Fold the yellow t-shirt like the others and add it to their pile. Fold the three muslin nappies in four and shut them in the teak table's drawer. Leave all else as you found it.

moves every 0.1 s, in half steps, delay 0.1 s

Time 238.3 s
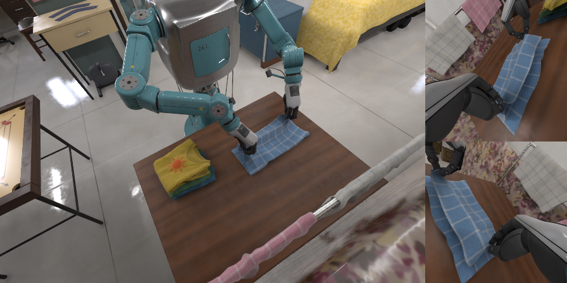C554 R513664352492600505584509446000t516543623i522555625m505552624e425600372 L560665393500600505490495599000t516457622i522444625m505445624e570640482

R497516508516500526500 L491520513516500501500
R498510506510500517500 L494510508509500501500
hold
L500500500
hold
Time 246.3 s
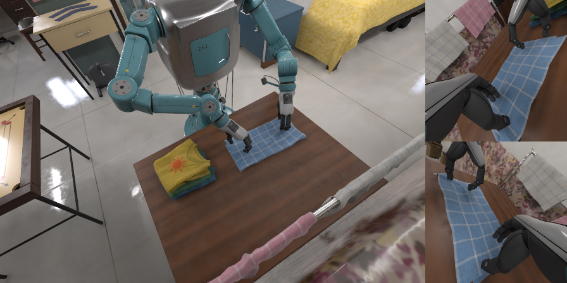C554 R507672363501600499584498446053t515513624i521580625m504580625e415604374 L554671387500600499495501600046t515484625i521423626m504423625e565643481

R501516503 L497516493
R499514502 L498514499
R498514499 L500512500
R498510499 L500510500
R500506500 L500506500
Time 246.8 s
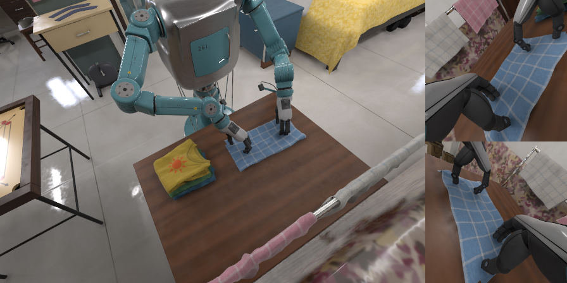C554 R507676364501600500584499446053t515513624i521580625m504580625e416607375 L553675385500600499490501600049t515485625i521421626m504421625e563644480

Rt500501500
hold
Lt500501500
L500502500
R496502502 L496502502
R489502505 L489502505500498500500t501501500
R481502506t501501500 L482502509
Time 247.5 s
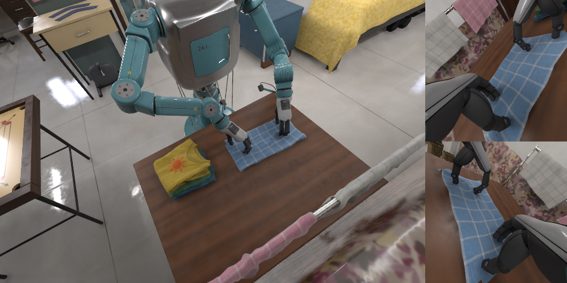C554 R507676364501600500584499446051t515514624i521580625m504580625e416607375 L553676385500600499490501600049t514485625i521421626m504421625e563644480

R477502509500498500500 L475502512
R474502509 L472502512500498500500
R472502510500498500500 L471502514t501501500
R469502513500498500500t500498500 L467502516500498500500
R468502512500498500500t499498501e471492504 L464502517
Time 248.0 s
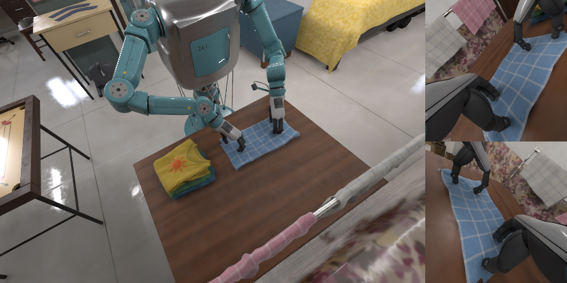C554 R500676366501600500585499447050t516515624i521580625m504580625e410607375 L546676389500600499489501599050t515486624i521421626m504421625e560646481

R467502513500498500500e471490504 L463502518500498500500
R464502514500496500500 L462502520500496500500
R463504515t500498500 L460502519500496500500t502501500
R463504515500496500500t500497500 L459502520
R463504515 L460502519500498500500
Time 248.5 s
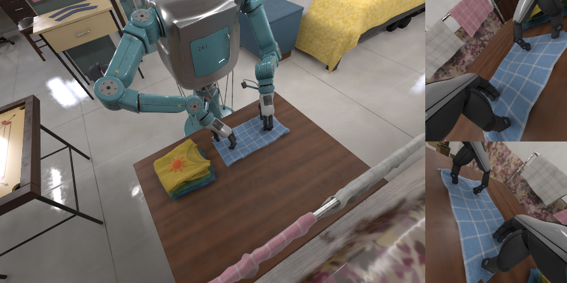C554 R491676370501600499586499449051t515515625i521580625m504580625e401605377 L536676394500600499486501599050t515486624i521421626m504421625e556650484

R461504514500498500500 L460502519500496500500e491506506
R462504513500498500500 L460502519e503500502
R464504514500496500500 L463502518500498500500e506498502
R467504513 L467502516500498500500t500501500
R468504512 L467502516500498500500
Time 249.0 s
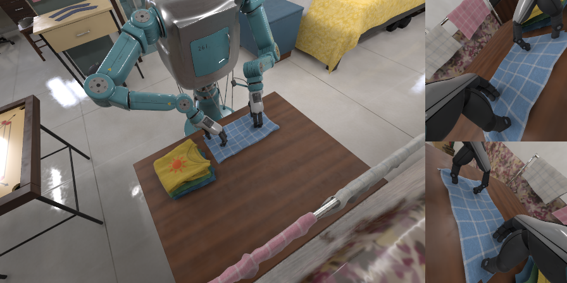C554 R482676374501600499588499452051t515514625i521580625m504580625e392603380 L526676399500600499484501599050t516486624i521420626m504421625e554651485

R470504511500498500500t499497499 L468502514500498500500
R473504511 L471502514500498500500
R476502510500498500500 L475502512500498500500
R480502508t500498500 L479502510500498500500
R485502504 L484502506
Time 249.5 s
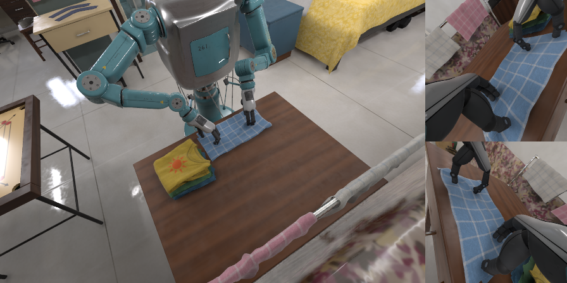C554 R475676377501600500588499453053t515512624i521580625m504580625e386602384 L519676403500600499482501598050t515486624i521420626m504421625e550653486

R493502503500498500500 L492502504
hold
Rt500500501 Lt501500500
Rt501500501
L501500498
R500496500 L501496498
R501492498t501500500 L501492498500502500500
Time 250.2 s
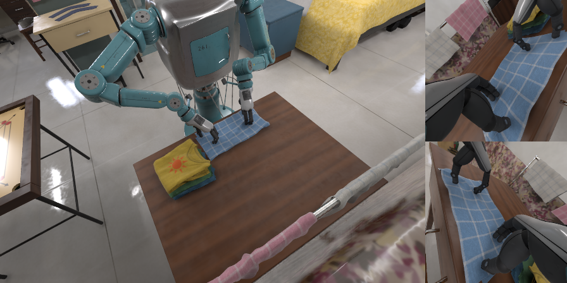C554 R474676378501600500589499454053t515513625i521580625m504580625e384601385 L517676404500600499482501598050t515486624i521420626m504421625e549653487

R501486498498498499500 L501488498500504500500t499500500
R503484499500496500500t500501500 L501486498500504500500t499500500
R503482499 L500486500500504500500
R506482499500498500500 L503484499500504500500
R506482499500496500500 L503484499500504500500
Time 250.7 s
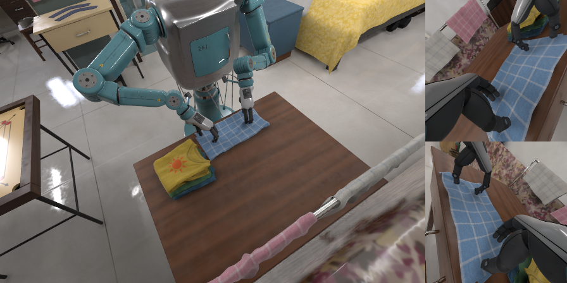C554 R474673378500600500589499455052t515513625i521580625m504580625e383599385 L518673403500600499484501599050t515486624i521420626m504421625e550652485

R504482501 L503484499502504501500
R506480499500498500500 L504484498502504501500
R506480499500496500500 L504482498500506500500
R506480499500494500500 L504482498501508498500
R507478500500492500500 L504482498499510497500
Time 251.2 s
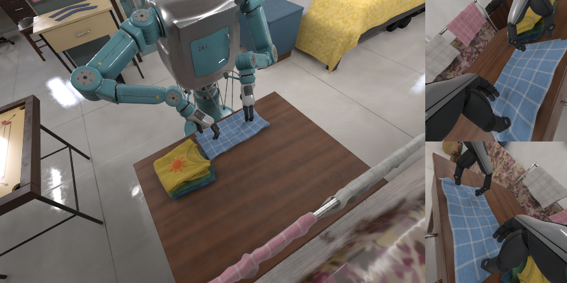C554 R475668378500600500591500458052t515513625i521580625m504580625e383597384 L518669403500600500489500599050t515486624i521420626m504421625e551651484

R508478498496488499500 L504480498498516496500
R511476498493482500500 L508480498496522495500t500499500i500501500
R514474497493478500500t500501500e507482493 L512480496497526493500
R517474497493476500500t499500500e508480491 L515480496497528493500
R519472496491474499500t500505499i500497500m500499500 L518478495496528492500t500499500i500501500m500501500
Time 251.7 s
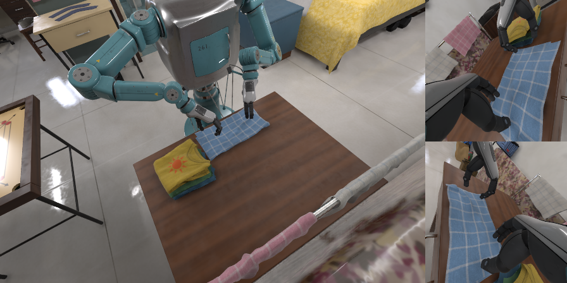C554 R478661377501600496595498470052t515513625i521580625m504580625e384594383 L520664402504600498505502600049t515485624i521421626m504421625e556648482

R521470495491474499500t500502500i500498500m500498500 L521476495496528492500m499500500
R525470493491474499500t500503500i500498500 L523476494496530492500t500495500i500504500m500502500
R526470491491474499500t500507500i500495500m500497500 L526476494496530492500t500498500i500502500m500502500
R528470490491474499500t500502500i500499500m500499500 L529476493496530492500t500495500i500504500
R530470489491474499500t500506499i500496500m500497500 L533476491496532492500t499500500i500501500m500502500
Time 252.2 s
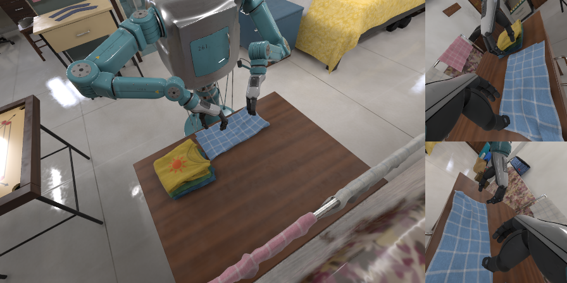C554 R484654375503599488600496494044t515518624i521577625m504578625e388590380 L526657401510599492531505595044t515482624i521424626m504423625e565643481

R531470490491472499500t500498500i500501500m500499500 L533478491496532492500m500501500
R532470488489472498500t500498500i500500501m500498500 L536478491496532492500t500501500m500501500
R532472486489472498500i500501500 L537478489497534491500m500501500
R532476486489472498500t500499500m500501500 L537480489497534491500i500501500m500501500
R530480484490470500500i500499499m500499500e531486487 L537482489496534492500t500499500m500501500
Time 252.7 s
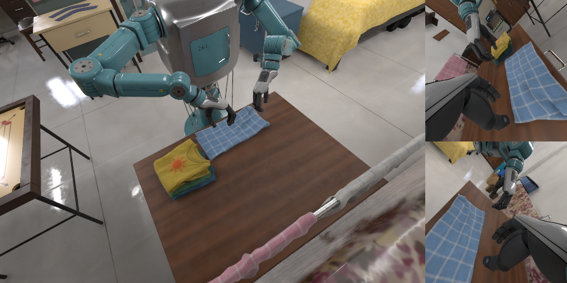C554 R492646372508598481598495519041t515519624i521575626m504575625e394587377 L535651398514598484558505581042t515482624i521425626m504424625e574635480

R530484484490470500500i500499500e532488488 L537484489496534492500
R529488483488470499500e531494490 L535486488495534489500
R526492484487470498500 L531488487495534487500
R524496483482472502500 L530492489495532482500
R524498483477472506500 L531492487496530478500
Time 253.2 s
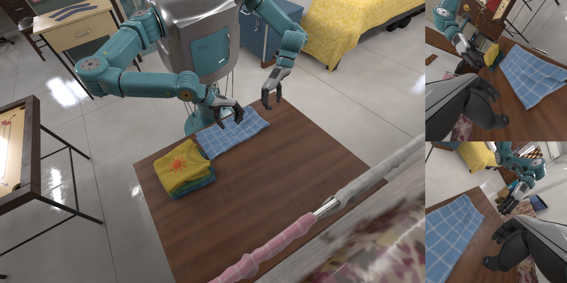C554 R500642367515595474589498545041t515519624i521574625m504574625e402585374 L544647394517595475581501559040t515481624i521426626m504425625e580628479

R525498481474472506500 L531492487495528475500
R524500480474472506500 L530494484494528474500
R524500480474472506500 L530496484495528472500
R525500481471470507500 L532496486495528472500
R524500480471472507500 L532496486495528472500
